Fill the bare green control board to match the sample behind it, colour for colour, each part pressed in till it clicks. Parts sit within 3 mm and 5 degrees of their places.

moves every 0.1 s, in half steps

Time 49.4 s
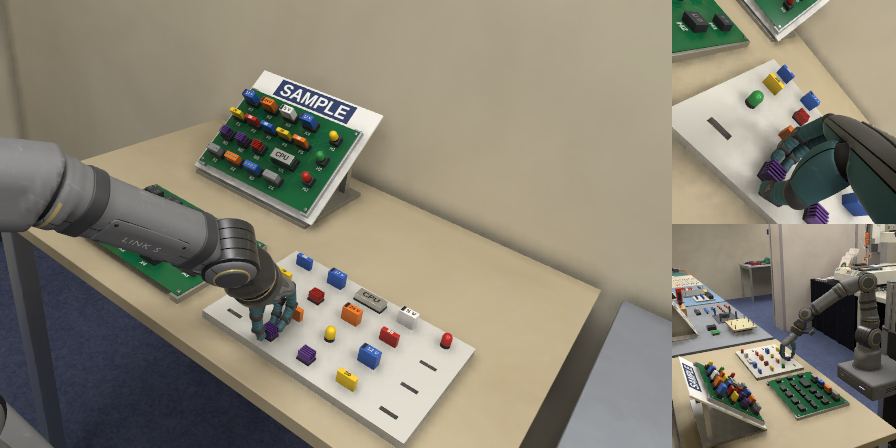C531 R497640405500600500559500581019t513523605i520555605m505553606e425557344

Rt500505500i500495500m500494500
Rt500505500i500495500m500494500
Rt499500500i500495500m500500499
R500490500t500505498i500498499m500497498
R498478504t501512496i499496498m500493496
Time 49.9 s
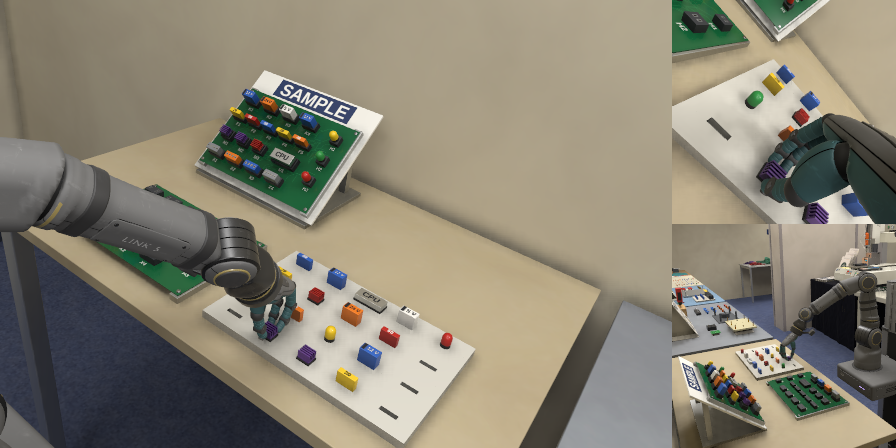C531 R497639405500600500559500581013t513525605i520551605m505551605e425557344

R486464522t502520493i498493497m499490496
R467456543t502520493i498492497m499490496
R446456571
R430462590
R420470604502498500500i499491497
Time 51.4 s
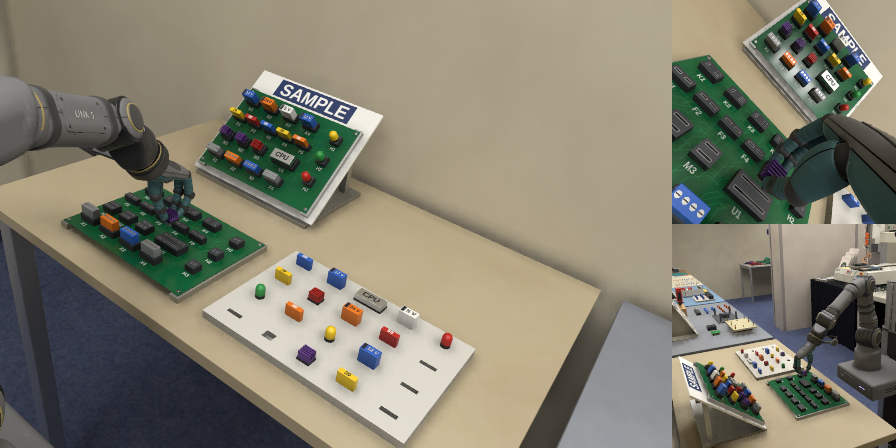C531 R448628458501600500559500581011t513527604i520551605m505550606e423559359

R384506583502498500500
R380510579e474524567
R384512575
R394518566
R413522554
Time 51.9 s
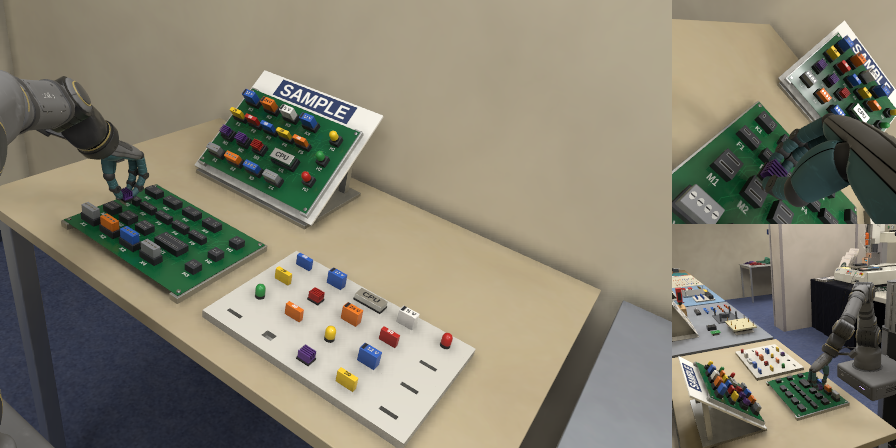C531 R425631473501600500558499582011t513527604i520551605m505550606e419564372

R443522537502500500500
R470520519
R488512508t501518494
hold
hold
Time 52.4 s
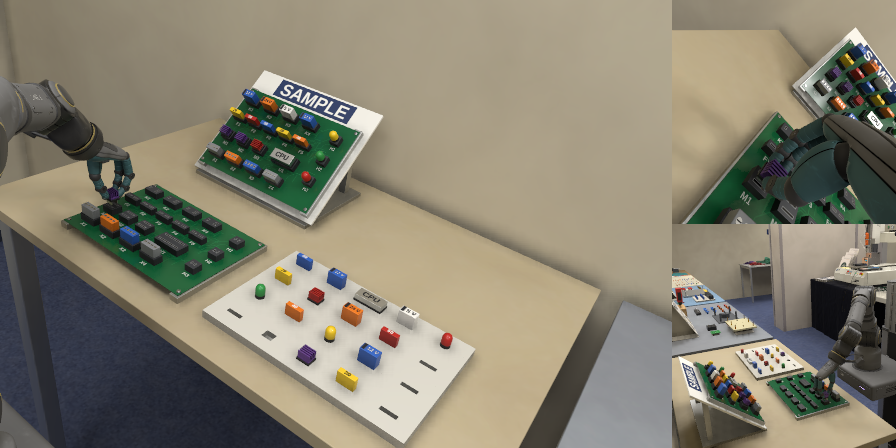C531 R419634477501600501558499581011t513527604i520551605m505550606e416567378

R502500500
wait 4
R502498498
hold
hold
R504498496498496502500
R504500496496494502500
R504504498
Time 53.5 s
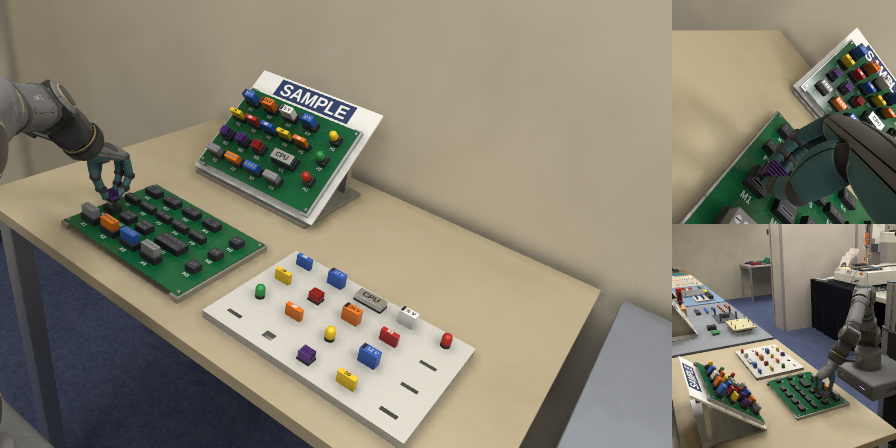C531 R419634476500600500557499582011t513527604i520551605m505550606e417567377

R504510498498496502500
R502516500
R502520498
R502524498
R502526498
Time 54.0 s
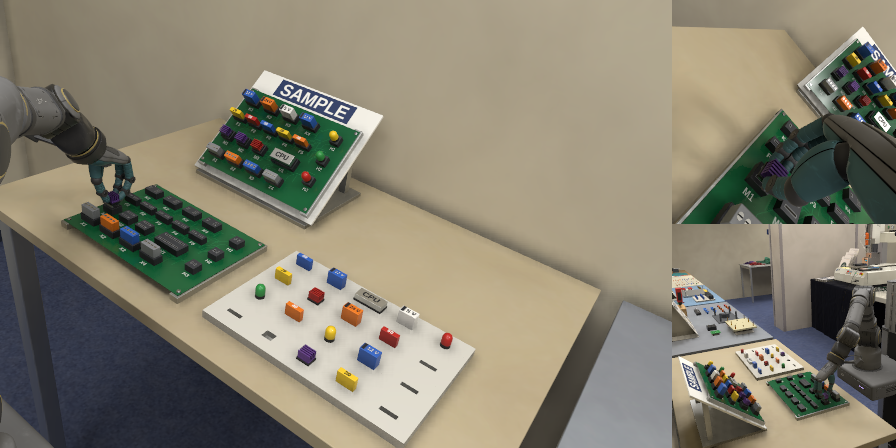C531 R420636476500600500555500583011t513527604i520550605m505550605e417567378

R502526500
R502520500
R502506500
R502494498
R502492498
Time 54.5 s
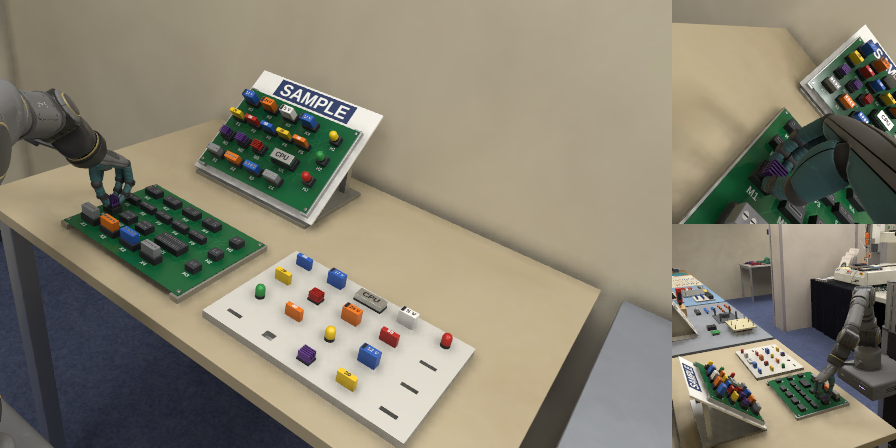C531 R419637476499600500555500583011t513527604i520551605m505550606e417567378

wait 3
R502496500t500509498i499495499m500495498
R502498500t500501500i500500501m500499500
Rt500499500i500501500m500501500
R502496498t500499499i500502499m500502499
R504486498t500499499i500502499m500502499
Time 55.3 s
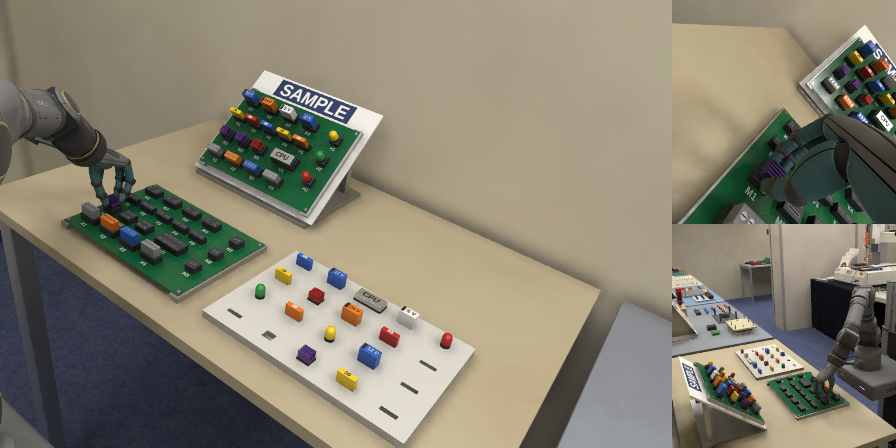C531 R420637476500600500555501583015t513525605i520552606m505552606e417567378

R510472494t500498500i500503500m500503500
R536466483t500492500i500508500m500509500
R567468468t500489500i500511500m500512500
R599476452500502500500t500491500
R615482443
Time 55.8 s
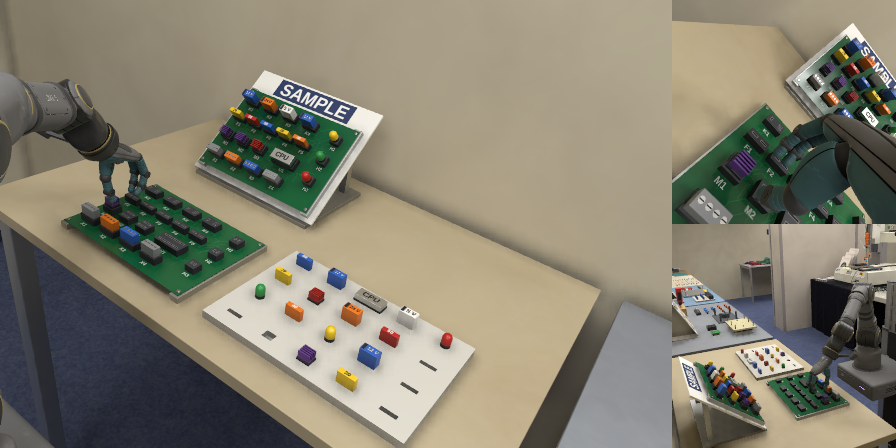C531 R426632473500600500555500583033t513517604i520562605m505562606e420564373

R626486435
R628490431
R628492427500502500500
R626494425
R622496421
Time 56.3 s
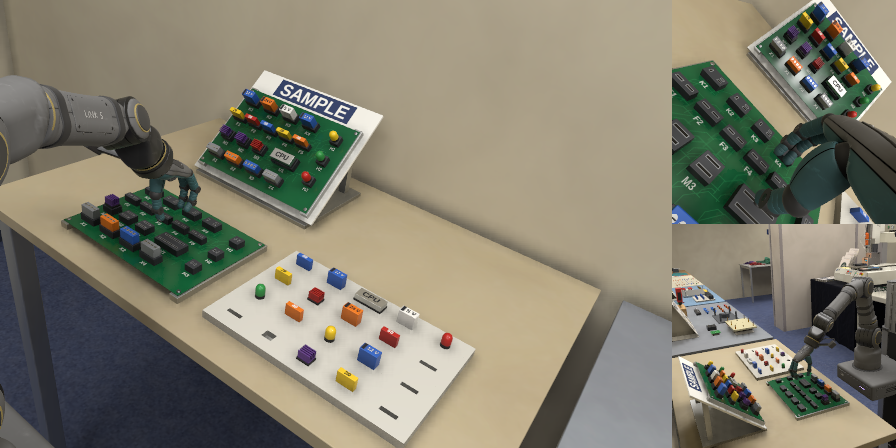C531 R452629459500600500556500583039t513514604i520565605m505565606e424560362

R620498417
R616500411500502498500
R614500407
R608500402
R606502398498502500500
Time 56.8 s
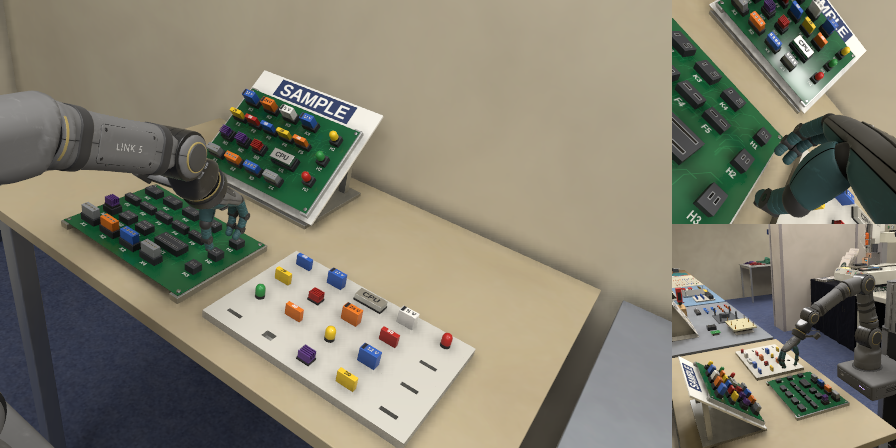C531 R475629441500600500557500582039t513513604i520565605m505565606e426558353

R600502396
R596504392500502500500
R593504388500502500500
R589506386
R587508384
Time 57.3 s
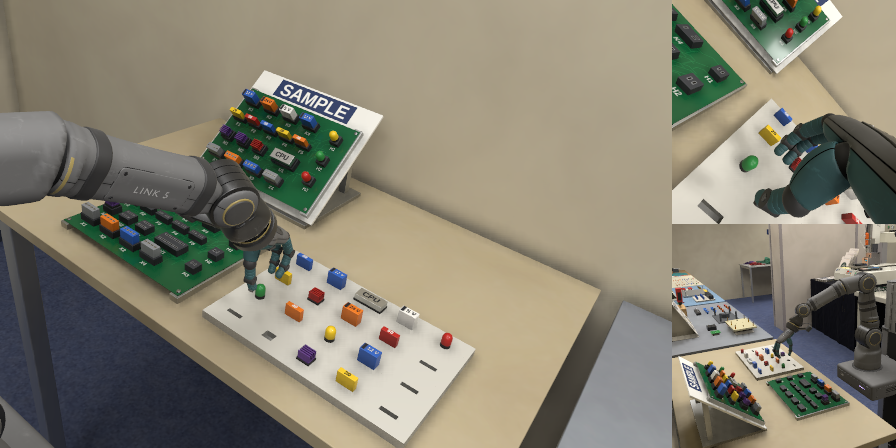C531 R494630419500600500558500581039t513513604i520565605m505565606e426557348

R583510384
R577512390500502500500
R566512401
R550512427
R533512451
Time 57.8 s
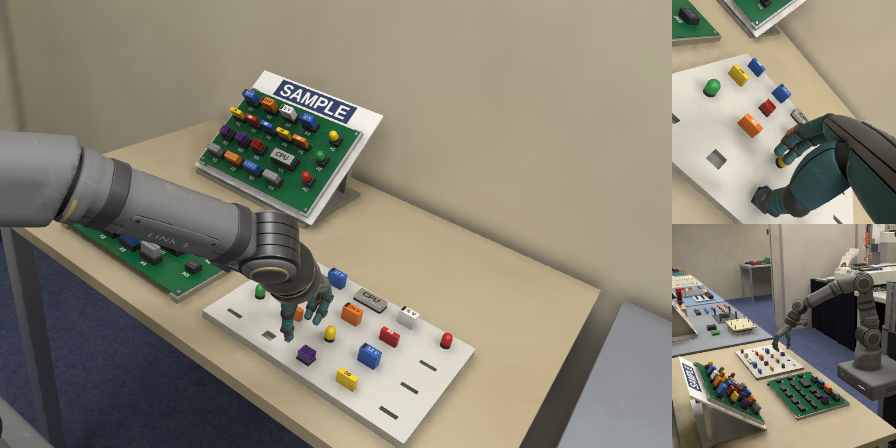C531 R507632400500600501559500581039t513513604i520565605m505565606e428558347

R519510472
hold
hold
R502500498
hold
hold
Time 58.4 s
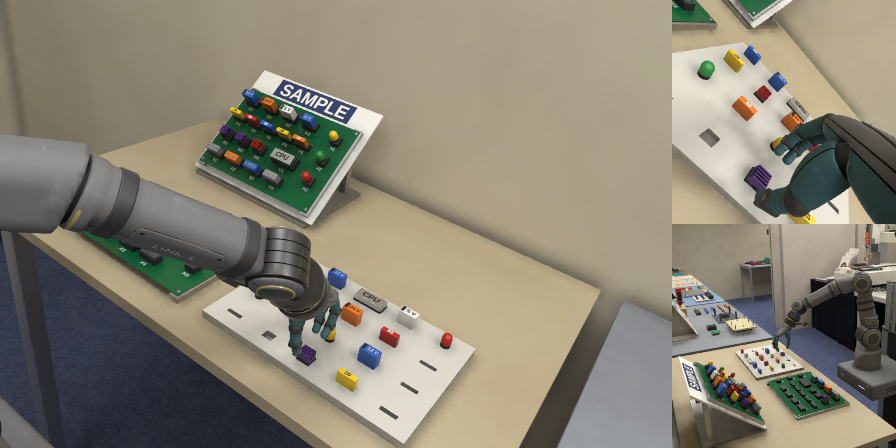C531 R510633395500600500559500581039t513513604i520565605m505565606e429558347

R502516502t500506500i500495500m500494500
R502532502498500498500
R502538502i500495500m500494500
R500534502t500505500i500495500m500494499
R500522500i500496500m500494500
